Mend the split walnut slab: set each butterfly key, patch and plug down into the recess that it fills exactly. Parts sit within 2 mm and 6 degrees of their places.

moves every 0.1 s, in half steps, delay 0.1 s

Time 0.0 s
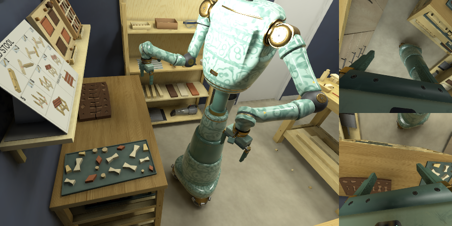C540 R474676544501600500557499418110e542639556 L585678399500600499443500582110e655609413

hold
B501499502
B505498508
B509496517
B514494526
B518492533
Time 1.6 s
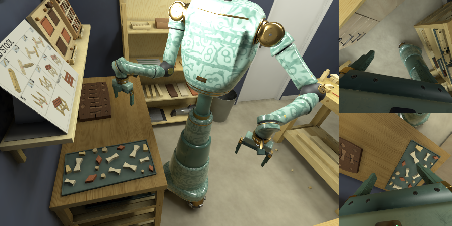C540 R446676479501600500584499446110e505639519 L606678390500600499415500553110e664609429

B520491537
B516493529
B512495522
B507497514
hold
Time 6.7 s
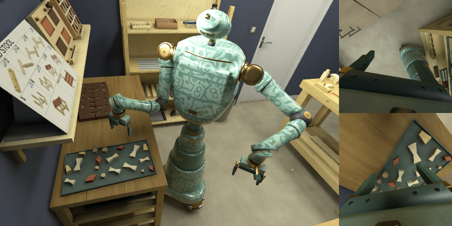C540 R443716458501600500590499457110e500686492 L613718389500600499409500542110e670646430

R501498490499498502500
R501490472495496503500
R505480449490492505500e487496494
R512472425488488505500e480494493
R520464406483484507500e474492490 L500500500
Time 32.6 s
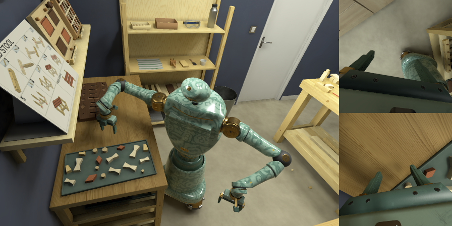C540 R419736474501600501596500473077e428691548 L612795389500600499409501542110e671711419

R535498395498496499500
R535498395500496500500
R535498395499496502500e482510389
R537500397497496500500
R535498398497496500500
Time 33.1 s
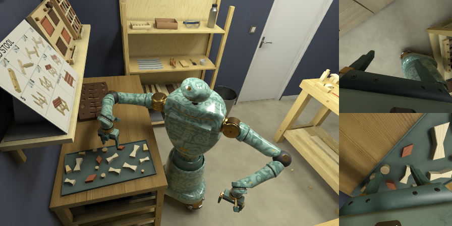C540 R429736445501600500597499477077e419697518 L612795389500600499409501542110e671711419

R534500397500496500500
R534500397500496500500
R532504408499496502500
R526512422497496500500
R518522446497496500500
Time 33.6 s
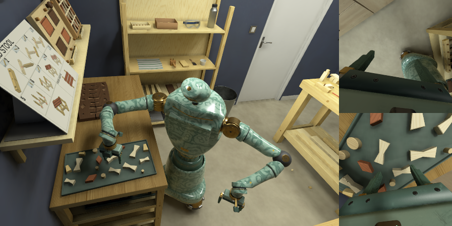C540 R439737418501600501598499480077e422698488 L612795389500600499409501542110e671711419

R509528468497496500500
R502522489497496500500
R500514497499496502500
R500506500500498500500
hold
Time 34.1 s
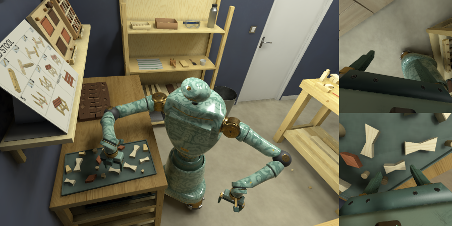C540 R441743411501600500599499484077e425702481 L612795389500600499409500542110e671711419

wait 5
R500498503
hold
hold
hold
R500510503
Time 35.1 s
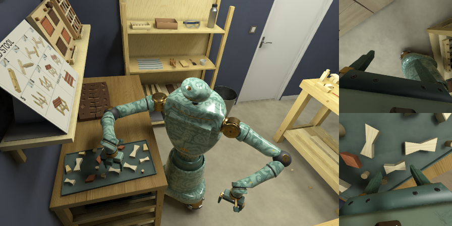C540 R441742412501600500599499484077e425702481 L612795389500600499409500542110e671711419

R499520504
R499524504
R499522504
R500514503
R500508500
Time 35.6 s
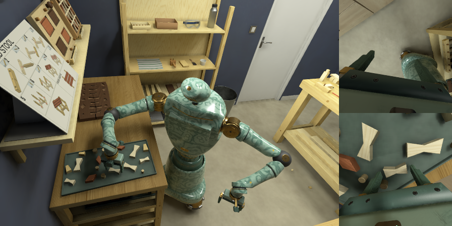C540 R441747412501600500599499484077e425705482 L612795389500600499409500542110e671711419

hold
hold
R502498501500500500460
R502498501500498500460
R499500502500498500460
